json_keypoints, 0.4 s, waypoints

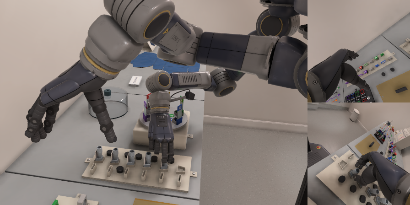R 390 -9 65, 0 0 -100, -26 97 0, 23, tips 15 28 124, 24 66 125, 6 65 125, -10 40 66, -22 39 60. L 497 344 359, 0 0 -100, -100 0 0, 96, tips 15 12 123, 21 -106 124, 4 -106 125, -13 -107 122, -28 -104 102. Base. Camera 302 710 612, 16 -88 -44, -98 -18 1
{"right": {"points": [389.7, -8.5, 185.2, 395.4, -29.5, 65.3, 384.2, 11.9, 65.2], "thumb": [15.2, 27.6, 123.8], "index": [24.2, 65.6, 125.1], "middle": [6.3, 65.4, 124.8], "ring": [-10.0, 40.3, 66.0], "little": [-21.6, 38.8, 59.7]}, "left": {"points": [497.6, 343.7, 478.7, 439.3, 343.8, 358.9, 555.3, 343.8, 358.6], "thumb": [15.1, 12.0, 123.1], "index": [21.1, -105.6, 124.2], "middle": [4.0, -106.2, 125.3], "ring": [-12.5, -106.9, 121.5], "little": [-28.1, -104.4, 102.2]}, "base": [0.0, 0.0, 0.000]}

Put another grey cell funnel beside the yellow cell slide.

{"right": {"points": [389.8, -8.3, 183.7, 394.0, -23.8, 63.8, 385.7, 6.5, 63.7], "thumb": [15.3, 32.5, 123.8], "index": [23.5, 58.4, 125.1], "middle": [6.3, 58.2, 124.8], "ring": [-10.0, 40.1, 65.6], "little": [-21.4, 38.8, 59.7]}, "left": {"points": [497.4, 343.8, 478.7, 439.3, 344.0, 358.8, 555.3, 344.0, 358.6]}}
